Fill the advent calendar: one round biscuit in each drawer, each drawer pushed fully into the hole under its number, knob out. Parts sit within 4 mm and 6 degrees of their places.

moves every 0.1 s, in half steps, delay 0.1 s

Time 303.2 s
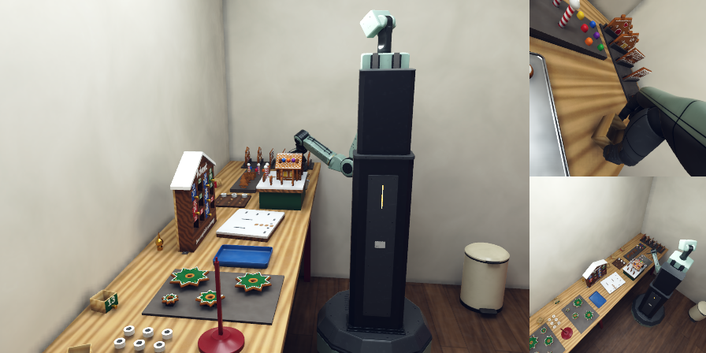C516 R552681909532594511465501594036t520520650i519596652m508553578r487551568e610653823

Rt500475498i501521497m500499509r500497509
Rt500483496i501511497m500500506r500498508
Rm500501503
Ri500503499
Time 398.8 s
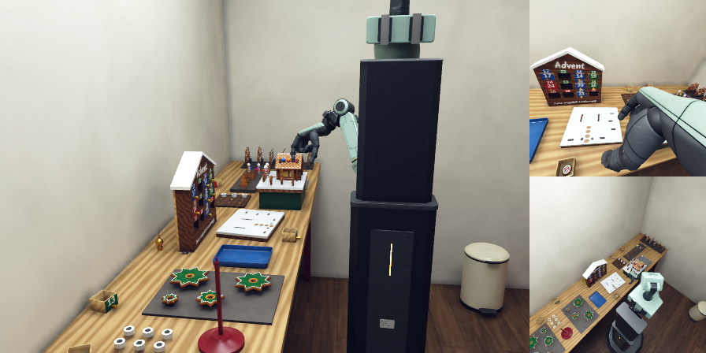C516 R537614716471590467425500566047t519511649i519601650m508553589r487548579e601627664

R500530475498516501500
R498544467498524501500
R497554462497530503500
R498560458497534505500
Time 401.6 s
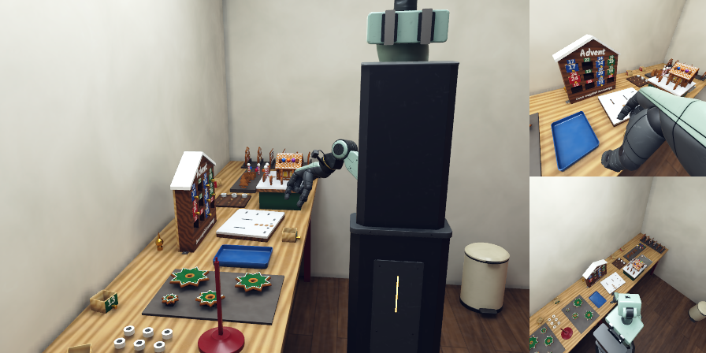C516 R523636645456587478456500590047t519511649i519601650m508553589r487548579e613626574

B447500503
B451500503
B457500503
B464500502
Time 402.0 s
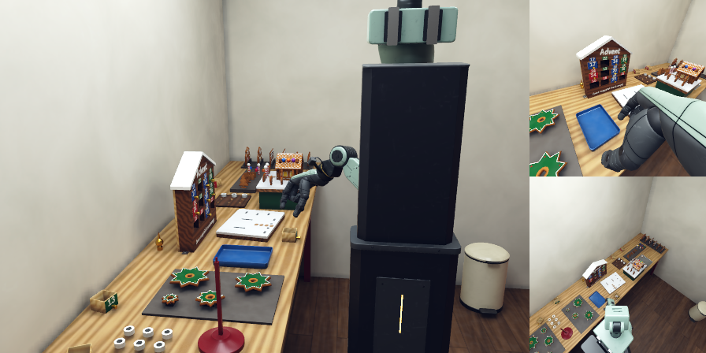C516 R518636621456587478455500589047t519511649i519601650m508553589r487548579e609626551

B472500501
B480500501
B488500501
hold
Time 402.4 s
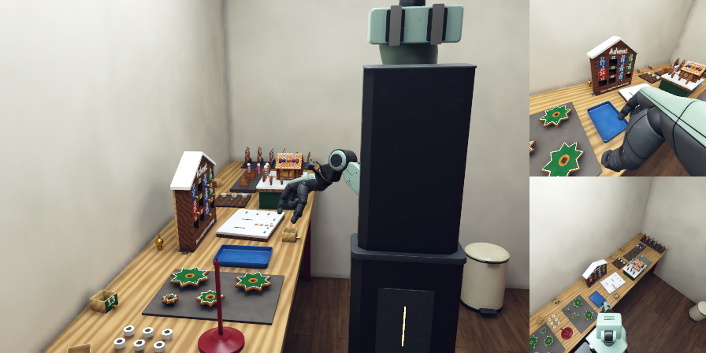C516 R516636610456587478454500589047t519511649i519601650m508553589r487548579e607626538

hold
hold
hold
R500500498
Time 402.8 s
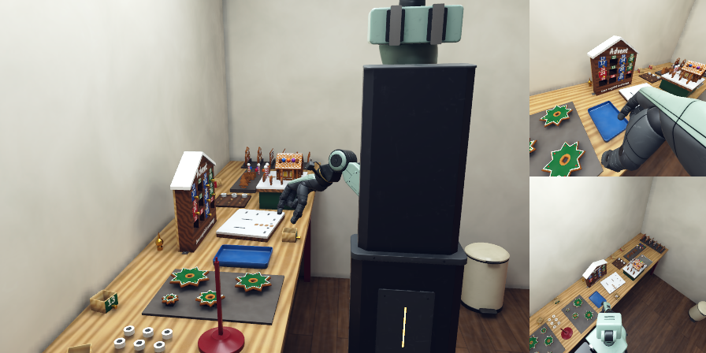C516 R516636610456587477454500589047t519511649i519601650m508553589r487548579e606626537

hold
hold
hold
R501502504
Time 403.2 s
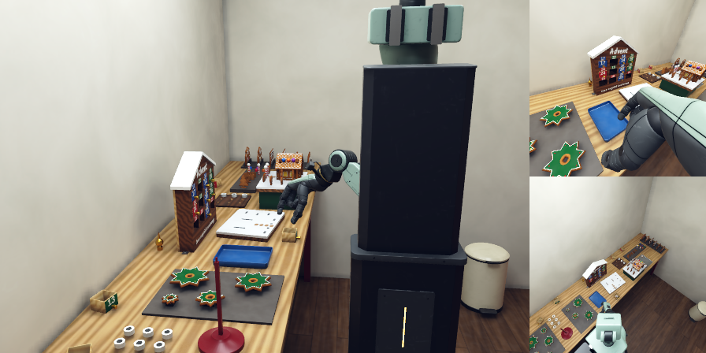C516 R516636609456587477454500589047t519511649i519601650m508553589r487548579e606626537

R501502504
R500500502500502500500
R500500500
hold
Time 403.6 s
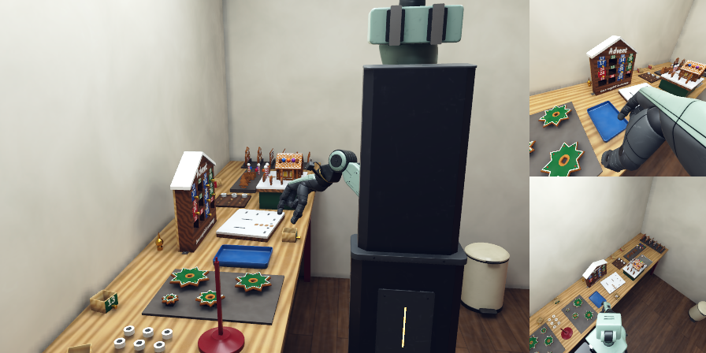C516 R516636610456587478455500589047t519511649i519601650m508553589r487548579e606626537

hold
R494502507
R487504518
R476508531
R469510542
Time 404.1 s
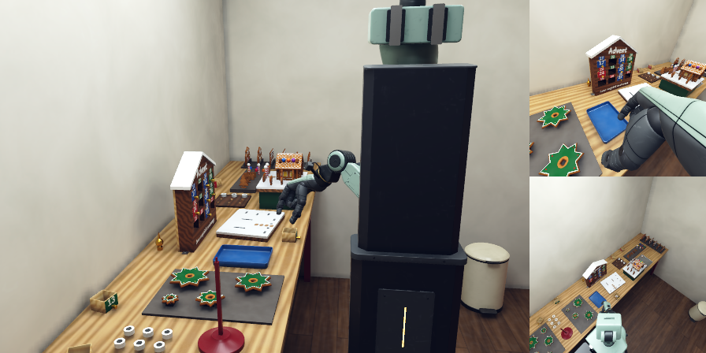C516 R515636612456587478455500589047t519511649i519601650m508553589r487548579e605626539

R476512546500502500500
R490516547500506502500
R511524556500514502500
R527534566500520502500
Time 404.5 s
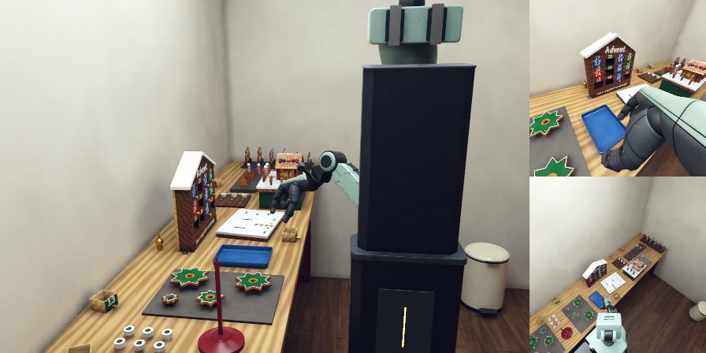C516 R510640622455586478457501590047t519511649i519601650m508553589r487548579e599628546

R535538575501524504500
R538540579501528504500
R540540580501528502500
R538540579501526502500
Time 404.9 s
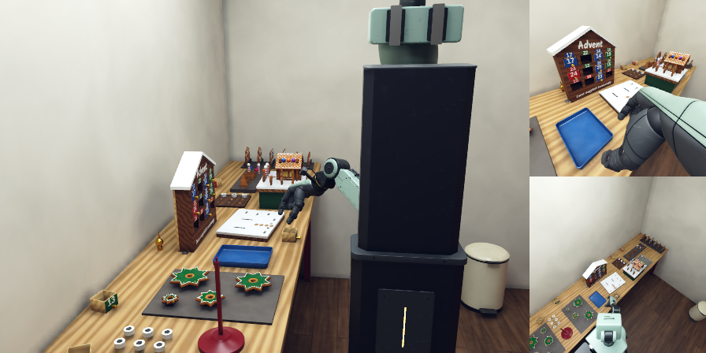C516 R516648638449585485473501596047t519511649i519601650m508553589r487548579e596628547

R538540579501526502500
R538540579501528502500
R536538581501528502500
R534538580501526502500
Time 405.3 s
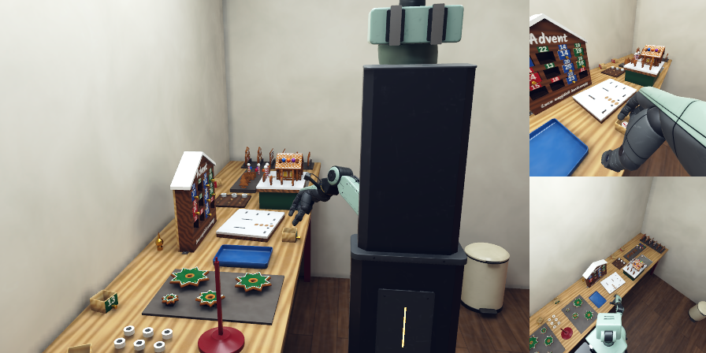C516 R525656657445583495492500600047t519511649i519601650m508553589r487548579e593629551

R533536576501526502500
R530534569501524502500
R522532553502518500500
R514528536502512499500
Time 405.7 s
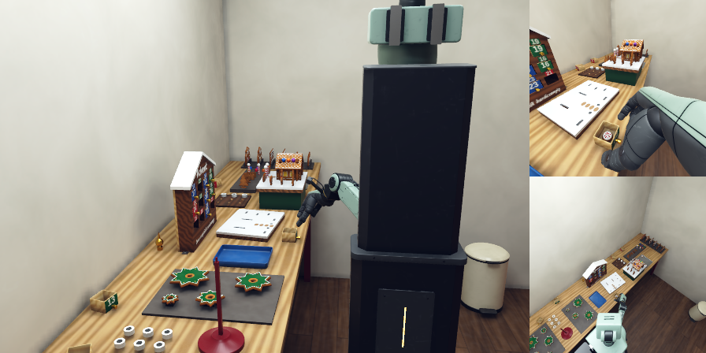C516 R532665674443582506511501599047t519511649i519601650m508553589r487548579e590629559

R506524516
R503518505
R500512500500502500500
hold
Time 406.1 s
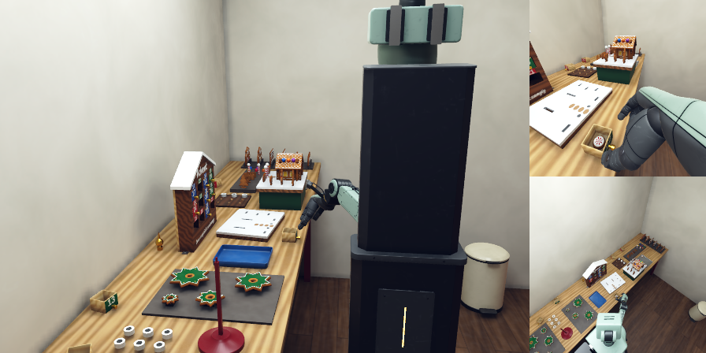C516 R534670679444582509516500599047t519511649i519601650m508553589r487548579e590629561

hold
hold
R492504500
R484512500
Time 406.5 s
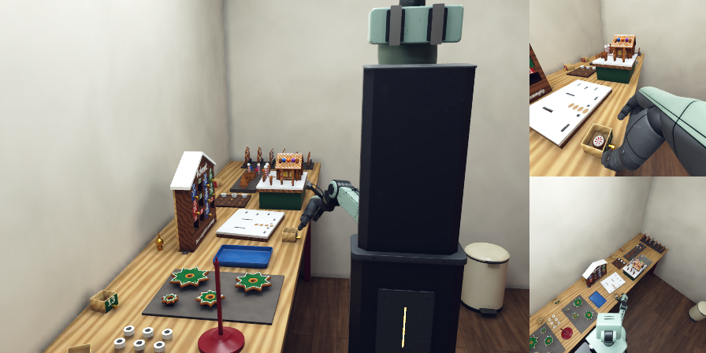C516 R533671679444582509517500599047t519511649i519601650m508553589r487548579e590629561

R475522502
R468528503
R475534500
R489534502
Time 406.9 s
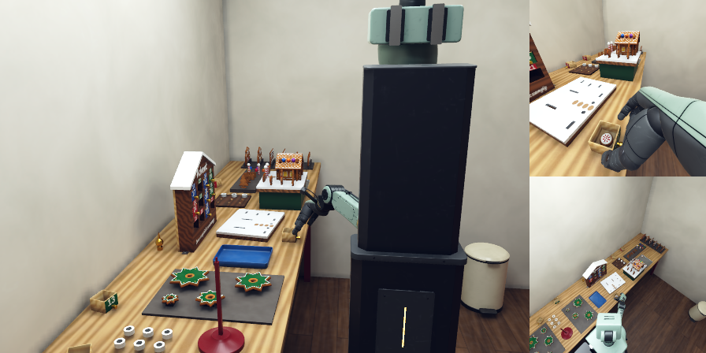C516 R527676680444582509516500599047t519511649i519601650m508553589r487548579e589629563

R496528501
R500520500
R500510498
hold
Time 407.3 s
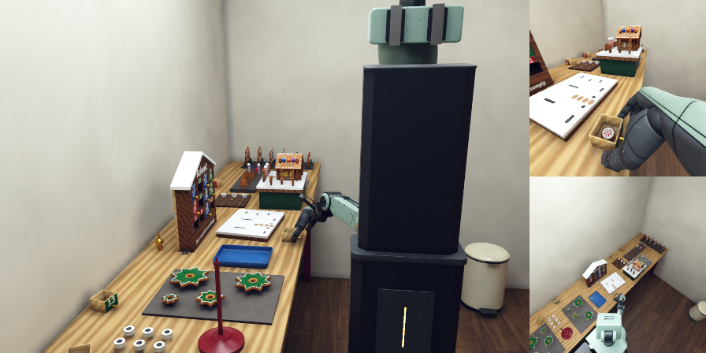C516 R527682680444582509516500599047t519511649i519601650m508553589r487548579e588629564

R500500500
Rt500502500i500498500
Rt500506500i500494500
Rt500509500i500491500
Rt500511500i500489500
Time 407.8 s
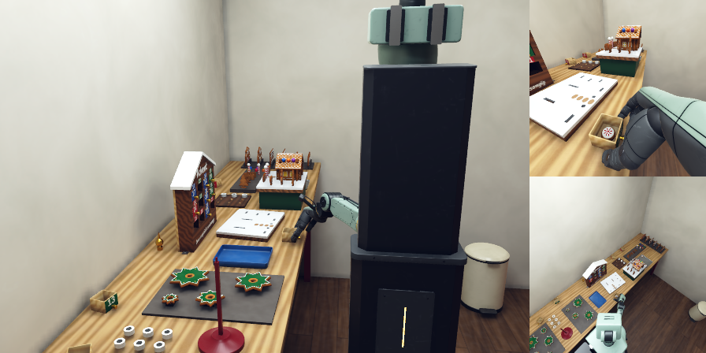C516 R527682680444582509517500599042t519514649i519598650m508553589r487548579e588629564

Rt500501500i500498500
Rt501507499i501493499m500500498r500501499
Rt501514498i502486498m500500496r500500496
Rt501519497i502482497
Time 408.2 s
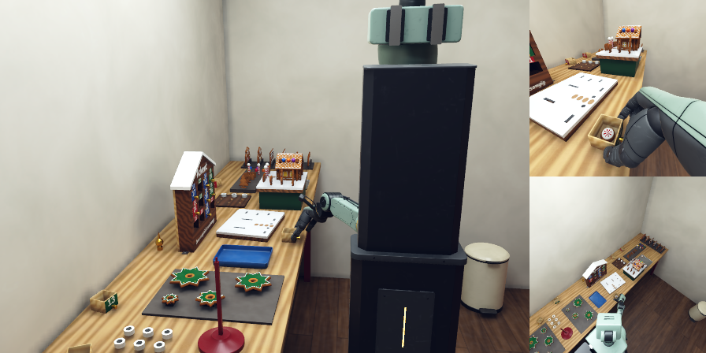C516 R527682680444582509517500599034t519519649i519592650m508553588r487549579e588629564

Rm500500496r500500496
Rt502519497i503480497m500500496r500500497
Ri503480497m500500496r500500497
Rm500500496r500501497
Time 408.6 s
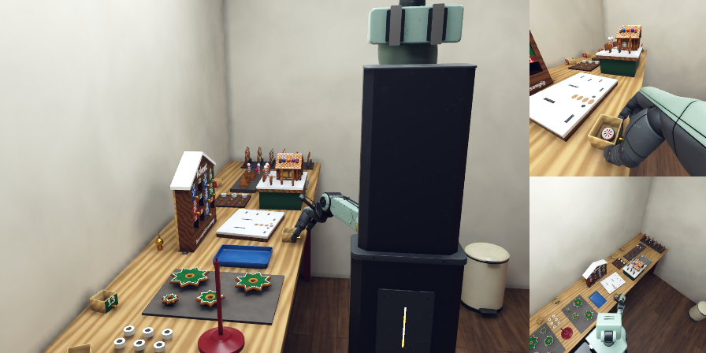C516 R527682680444582509517500599033t519520648i520591650m508553583r487548574e588629564

Ri502481497m500500496r500501497
hold
R500492500501500502500t501520497m500500497r500501497
R500484500
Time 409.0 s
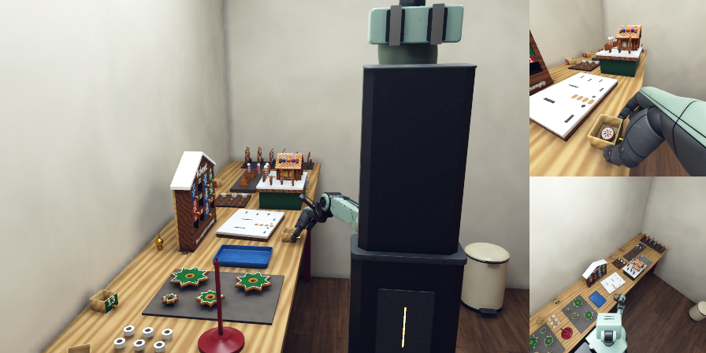C516 R527682680443582509517500599033t519520649i520591650m508553578r487549570e588629564

R502472500m500501498
R500460500r499502499
R494460499
R485464501
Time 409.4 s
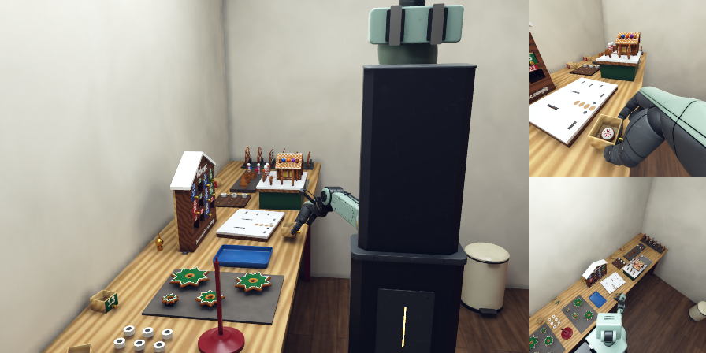C516 R527675680443581510517500599033t519520649i520592650m508554576r486551568e589629563

R470464503500498500500
R452462503500496500500
R434458502
R423454504500496500500
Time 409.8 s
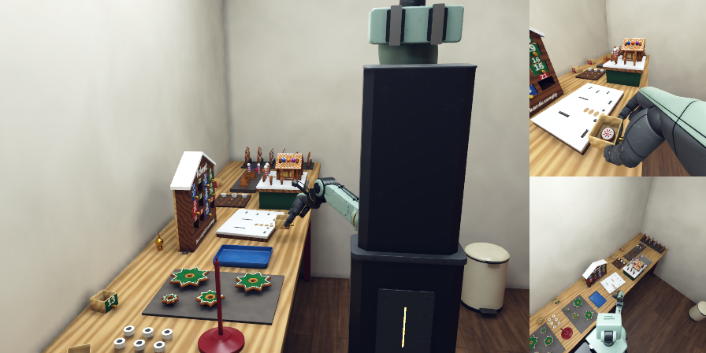C516 R518667680443582509515500599033t519520649i520592650m508554576r486552568e587628566

R414450506500494502500
R410450505500494502500
R410450505500494500500
R413448503
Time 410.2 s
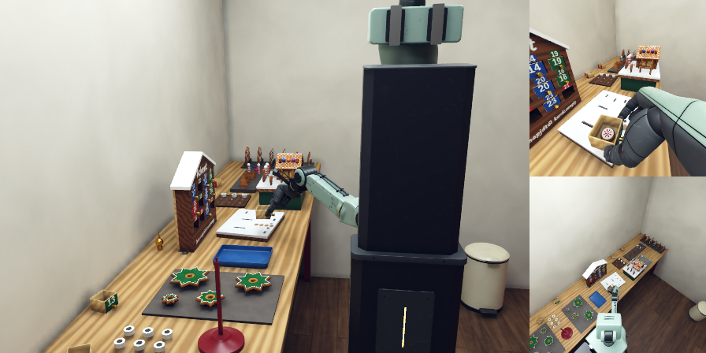C516 R499656681442581507512500599033t519520649i520592650m508554576r486552568e580627574

R413448503500496500500
R413446503500494500500
R415444504500494502500
R417444504500494502500
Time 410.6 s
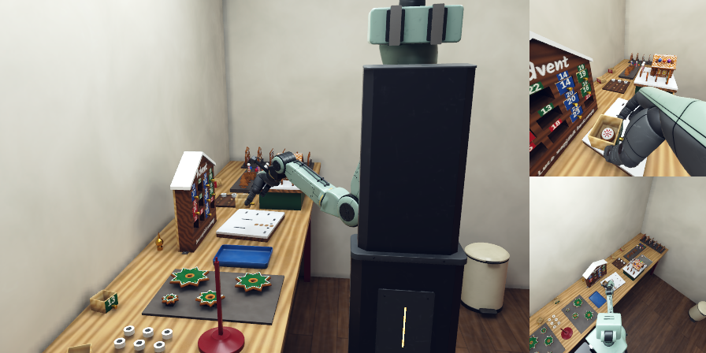C516 R479644682442581505508500600033t519520649i520592650m508554576r486552568e569622584

R423450502t503519497
R432456502500496500500
R446468503
R456478504
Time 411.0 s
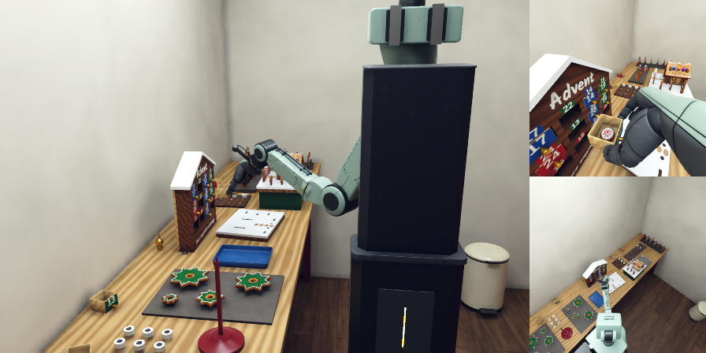C516 R462633682442581503505500600033t520520649i520591650m508554576r486552568e557616591

R462488505
R464496505
R472500505
R483500504
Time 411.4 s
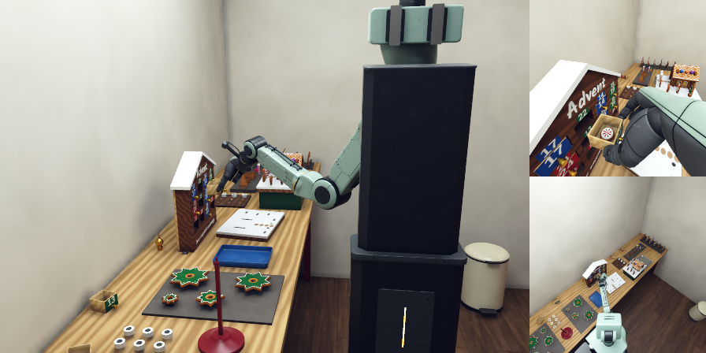C516 R454632683442581503505500600033t520520649i520591650m508554576r486552568e550612595

R492498500
hold
hold
hold
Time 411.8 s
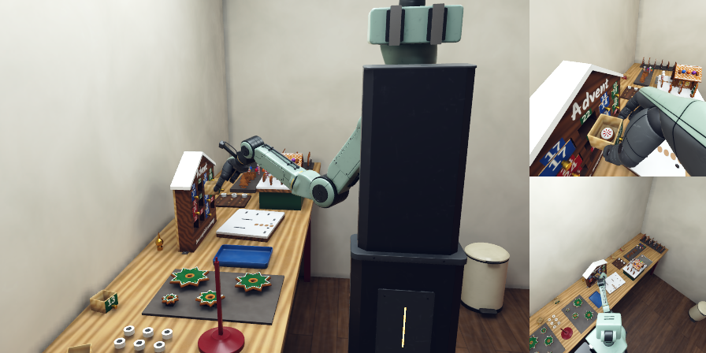C516 R452631684442581503505500600033t520520649i520591650m508554576r486552568e548611595

R492506506501496504500
R485510511502494511500
R486510507501496515500
R491508504500498516500
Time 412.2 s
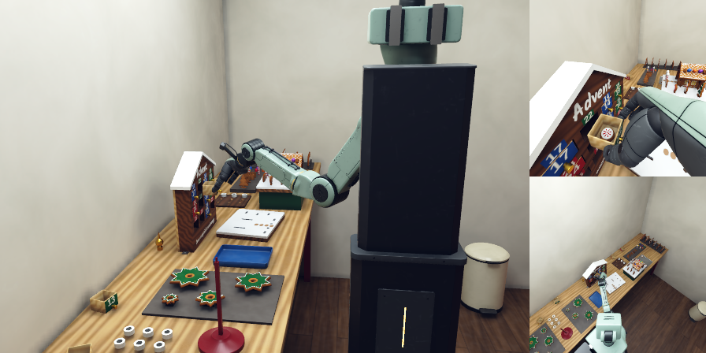C516 R449633685438578501502500600033t520520649i520591650m508554576r486552568e549611596

R493506502502500511500t500520497
R496502501501502504500
R494502501
R493504504
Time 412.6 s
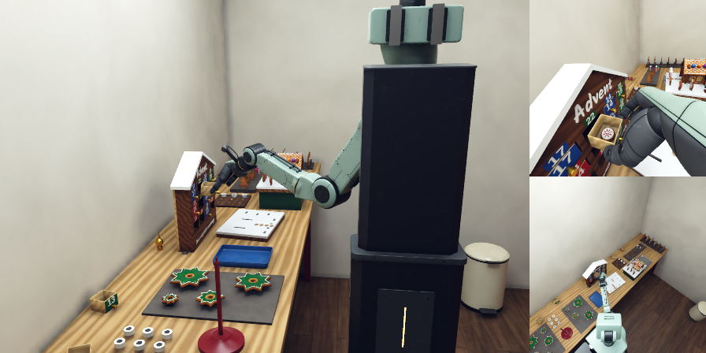C516 R448634685433574502502499600033t519520649i520592650m508554576r486552568e550611596

R493502504500500498500
R493500504499500494500
R489494503498502489500
R484490500499506487500
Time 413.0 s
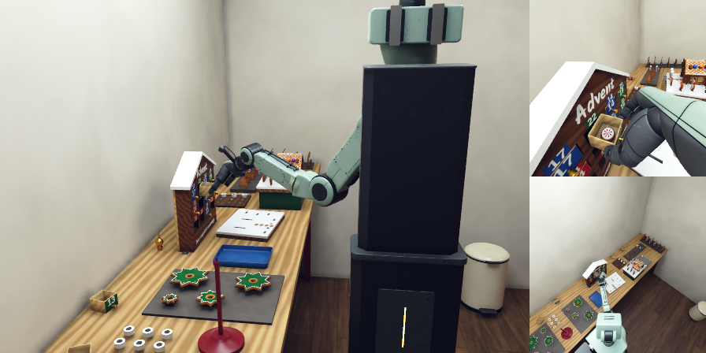C516 R446634686435576502502500600033t519520649i520591650m508554576r486552568e548610597

R476494496499510487500
R472494495500514492500t503520497
R474496498499514496500
R478496497500510498500
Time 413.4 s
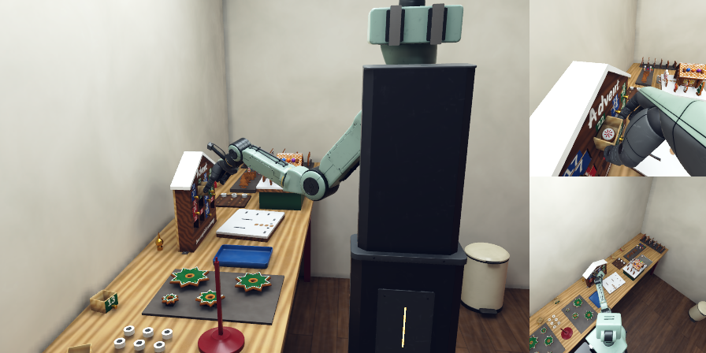C516 R441633686441581506510500599033t519520649i520591650m508554576r486552568e541606598

R486498499
hold
hold
hold
hold
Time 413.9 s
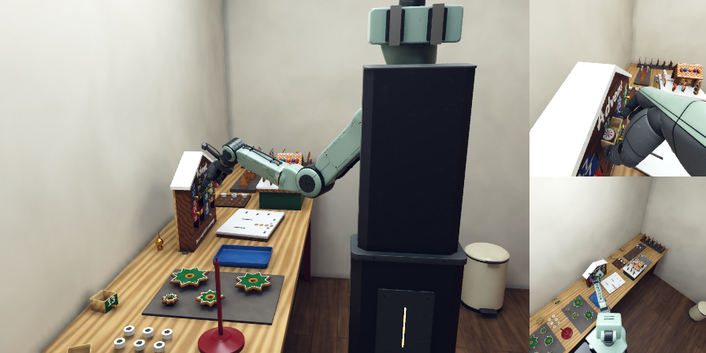C516 R438633686442581508514500599033t520520649i520591650m508554576r486552568e538603598

hold
R502498499
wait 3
R506500499
R515500498
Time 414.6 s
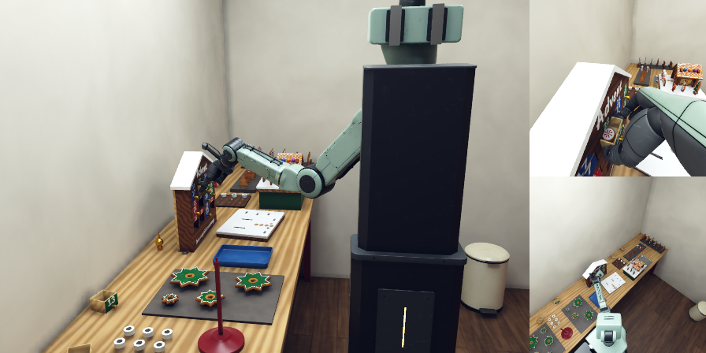C516 R439632686442581508513500599033t520520649i520591650m508554576r486552568e538603598

R528500495
R539500493
R541500492
R539498493
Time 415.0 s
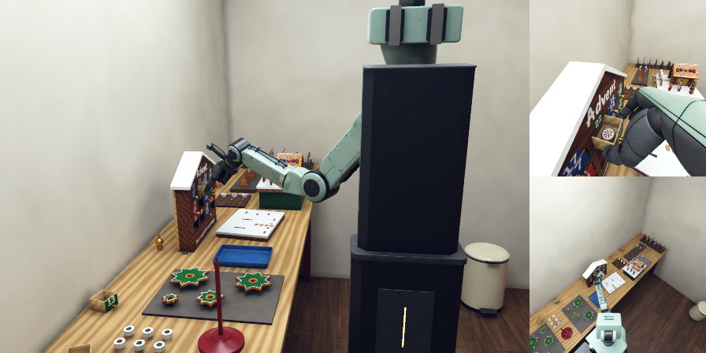C516 R444633685442581508514500599033t520520649i520591650m508554576r486552568e542607596

R530500495
R517502498
R506500499
hold
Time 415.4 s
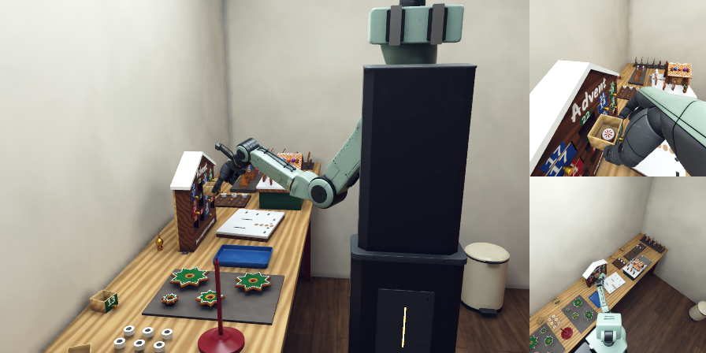C516 R451633683442581508514500599033t520520649i520591650m508554576r486552568e547611594

hold
R509500498
R519500497498500500500
R524500496
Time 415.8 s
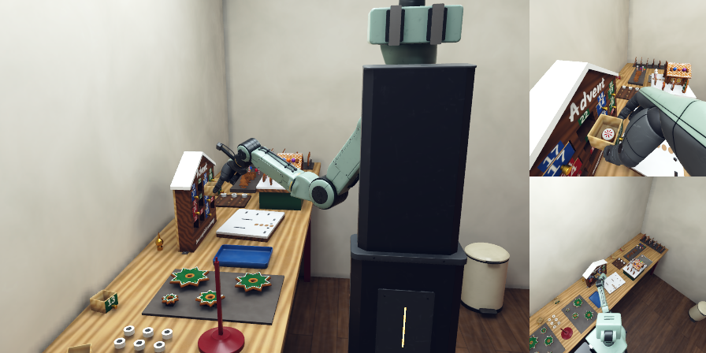C516 R452633683442581508513500599033t520520649i520591650m508554576r486552568e548611594

R521498497499500498500
R508496500497500489500
R495494503493500478500
R486492505490500473500
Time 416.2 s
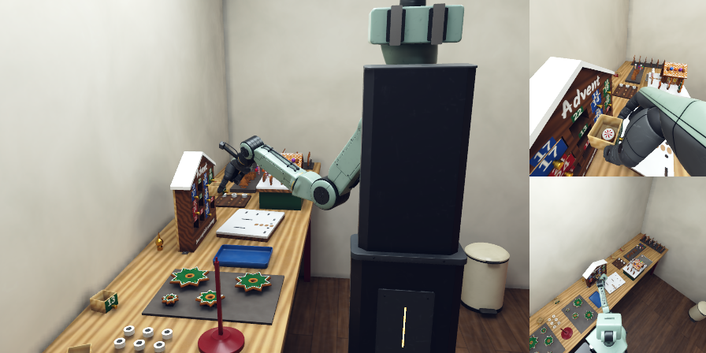C516 R456632683447584506514501599033t520520649i520591650m508554576r486552568e549612594

R486494505490500475500
R493496502496500484500
R500496500499500494500
R502498499
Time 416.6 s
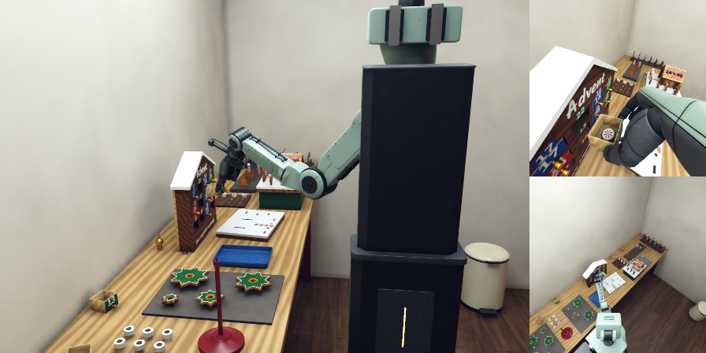C516 R454632683460592501514505599033t520520649i520591650m508554576r486552568e540604599

hold
hold
R500500500500500502500
R506502499503500511500
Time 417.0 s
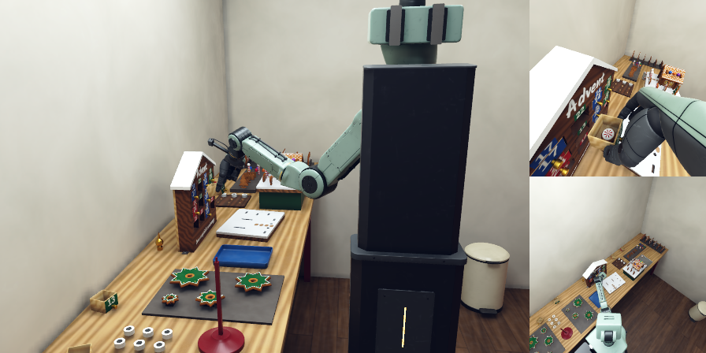C516 R454632683460592502514504599033t520520649i520591650m508554576r486552568e540604599

R511504497507500522500
R514506495510500527500
R512506495510500525500
R507504496504500516500
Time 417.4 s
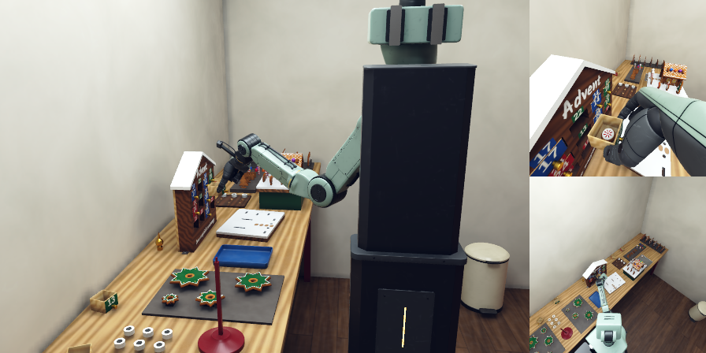C516 R456632683446584507514501599033t520520649i520591650m508554576r486552568e547610595

hold
hold
R500502500500500500500
hold
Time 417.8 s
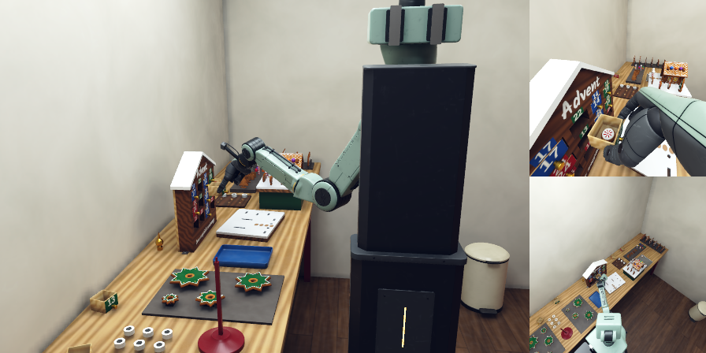C516 R456633683442581507514501599033t520520649i520591650m508554576r486552568e550613593

hold
R498496501498500491500
R491494504495500480500
R486492505492500475500
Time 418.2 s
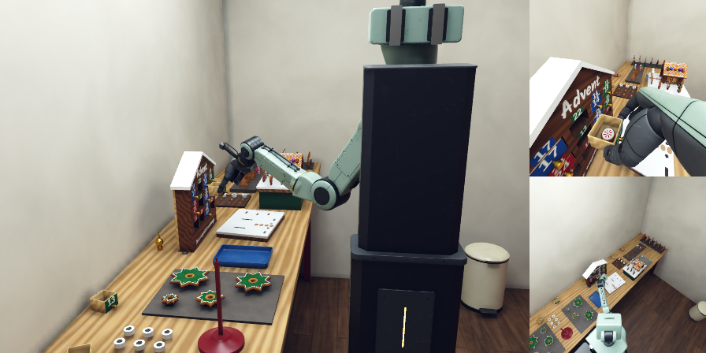C516 R456632683446584506514501599033t520520649i520591650m508554576r486552568e549612593

R489494503492500475500
R489494503492500475500
R491494502493500478500
R496496501495500486500
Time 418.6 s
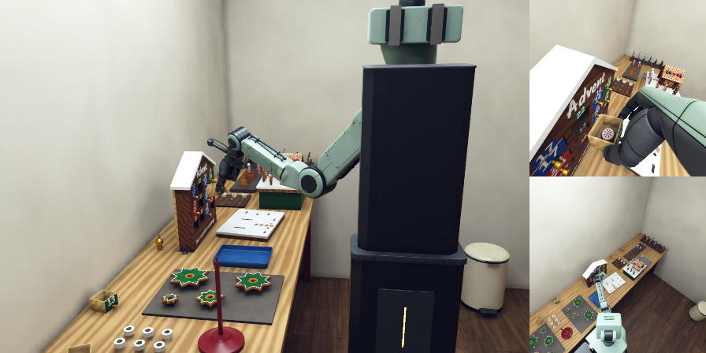C516 R454631683463593501514505599033t520520649i520591650m508554576r486552568e540604599

R500498500499500498500
R504502499504500509500
R511504497508500518500
R514504495508500525500
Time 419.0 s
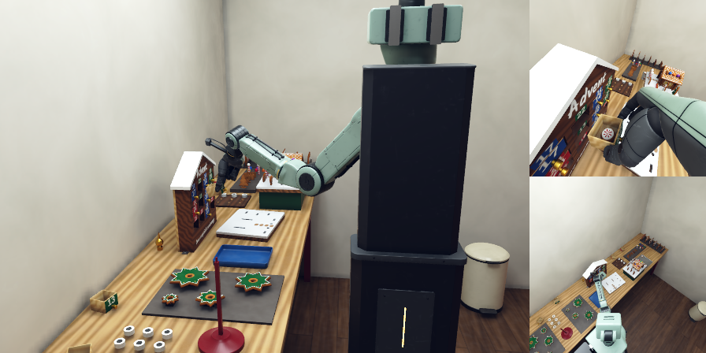C516 R454632683462593501514504599033t520520649i520591650m508554576r486552568e538602600

R514504495508500525500
R511506497508500525500
R507506496509500523500
R505504497505500514500
